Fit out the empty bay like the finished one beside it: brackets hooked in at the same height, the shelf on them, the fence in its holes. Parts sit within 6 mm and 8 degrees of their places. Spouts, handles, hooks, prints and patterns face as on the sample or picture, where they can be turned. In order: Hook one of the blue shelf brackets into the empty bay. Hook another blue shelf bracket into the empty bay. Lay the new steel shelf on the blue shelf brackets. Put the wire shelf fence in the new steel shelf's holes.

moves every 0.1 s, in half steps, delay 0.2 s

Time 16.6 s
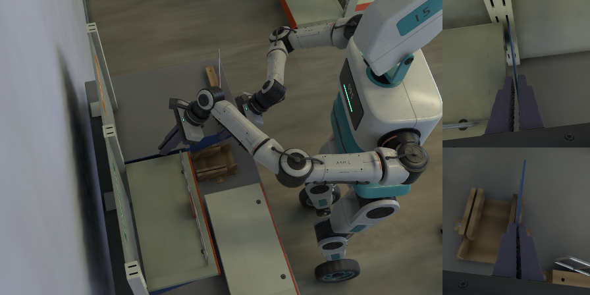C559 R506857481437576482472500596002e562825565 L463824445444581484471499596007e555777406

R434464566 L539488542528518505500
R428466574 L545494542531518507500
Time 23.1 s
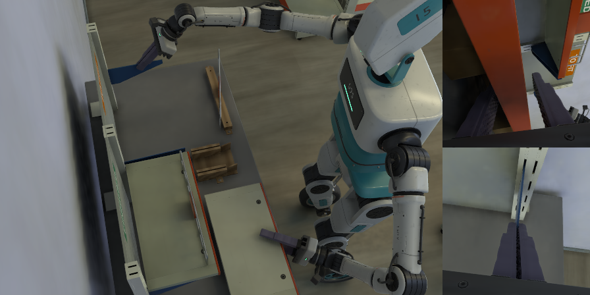C559 R433833534436575482472500596002e547797563 L541872395404494529507400502049e630813343

hold
hold
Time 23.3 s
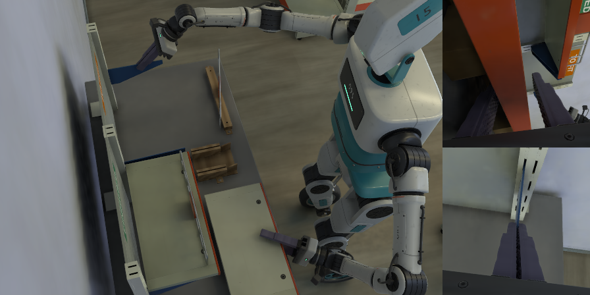C559 R433833534437575482472500596002e547797563 L541872395404494529507400502049e630813343

hold
hold
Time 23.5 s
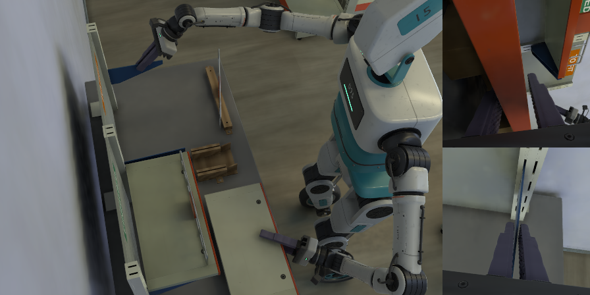C559 R433833533437575481472500596020e547797562 L541872395404494529507400502025e630813343

hold
R507494502 L500490500
R516482504 L500472500500500502500
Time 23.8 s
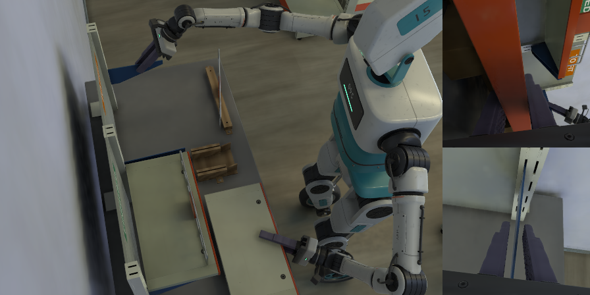C559 R433833533437575481472500596020e547797562 L541872395404494529507400502025e630813343

R529466509 L496452507499500504500
R543448514 L487436522499500511500
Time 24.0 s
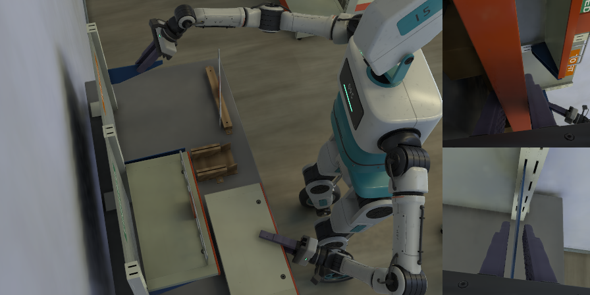C559 R433832534437575482472500596020e548797564 L541871395404495529506400502025e631811342

R551436514498496500500 L478436545
R551426508499488502500 L468444572
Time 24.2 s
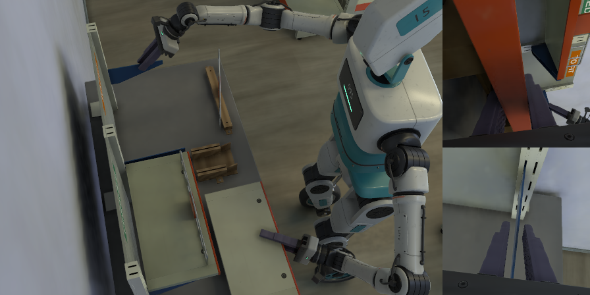C559 R436829534437575482472500596020e549797567 L541868396404496529505400502025e631809342

R550420504499482502540 L460450590498502507500
R549416500497478505540 L460452596e464542519
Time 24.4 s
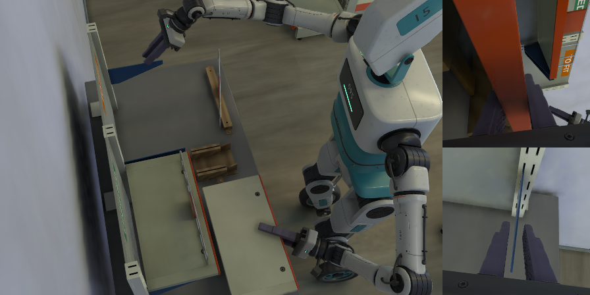C559 R441822536436575481471500596020e552796572 L539862400404494528507400502025e631808341

R547418499497478505540 L462452598e459546525
R543424500497478505540 L463454600e457552533
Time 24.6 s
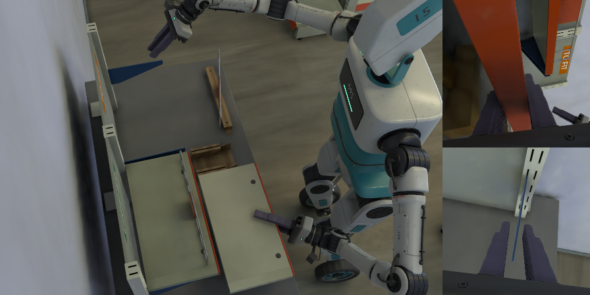C559 R448811536437574475464500593020e555793578 L533856412404494529507400503025e627813343

R535436500497482503536 L465454599e454556540
R527456500499486502500 L467456601e452558547
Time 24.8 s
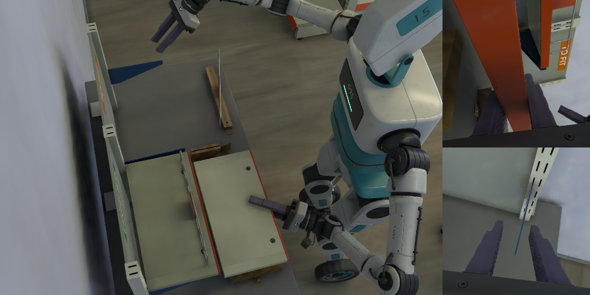C559 R452805536437572471458500591050e556792580 L530853420404494528507400503025e625816345

R516474500 L470458604e448558556
R506488501 L474458605e445558563
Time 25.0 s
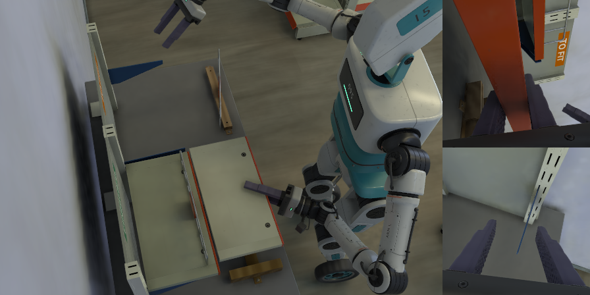C559 R456798536438571466452500588060e557790582 L527849430404494528507400503025e620822349

L479462608e445556571
L479462608501502506500e445550579
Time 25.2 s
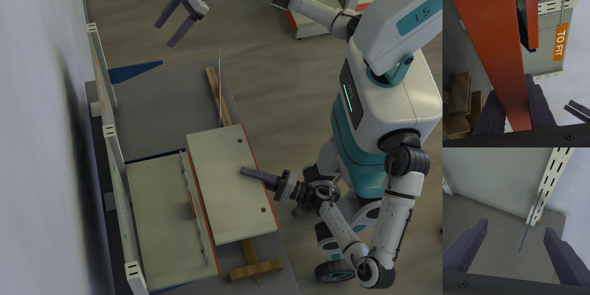C559 R458794536439570464449500586086e558789583 L523845441404494528507400503025e614828355

L479460608e447544585
L481460606e448536589
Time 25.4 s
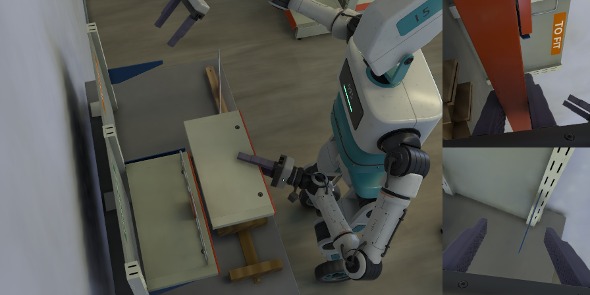C559 R458794536439571464449500586086e557788582 L520841456404494528507400503025e605837368

L480456604e448528591
L478454604e449518595
